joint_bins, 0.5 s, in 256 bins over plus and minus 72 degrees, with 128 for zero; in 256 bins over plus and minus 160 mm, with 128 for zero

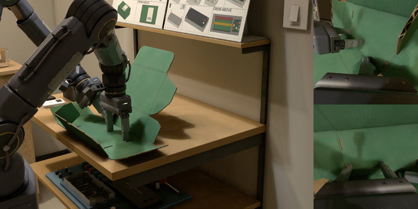R joints -7 45 23 95 -41 59 52, 465 -42 795, 0 0 -100, -1 100 0, 83. L joints -15 36 -22 110 66 42 -38, 490 72 817, 25 -69 -68, -23 64 -73, 0. Torso joints 394. Base. Camera -160 -1176 1287, 54 79 -30, 82 -57 -3

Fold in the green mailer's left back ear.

128 126 129 128 129 129 128 187 129 122 125 131 122 131 130 0 128 128 128 128
